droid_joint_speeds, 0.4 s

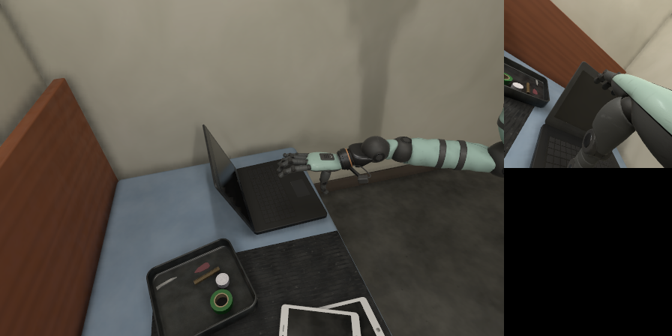R joints -6 -14 111 -20 -26 2, 444 158 178, 50 24 -83, 75 35 56, 96, tips 15 -38 107, 29 132 104, 5 134 105, -19 133 102, -45 125 82. Torso joints 16. Base. Camera 246 802 828, 38 -66 -65, -90 -42 -9

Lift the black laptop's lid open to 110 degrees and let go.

[0.11, -0.10, 0.20, -0.13, -0.09, 0.06, 0.00, 0.000, 0.000, 0.000, 0.000, 0.000, 0.000, 0.000, 0.000, 0.000, 0.000, 0.000, 0.000, 0.000, 0.000, 0.000, 0.000, 0.000, 0.000, 0.000]
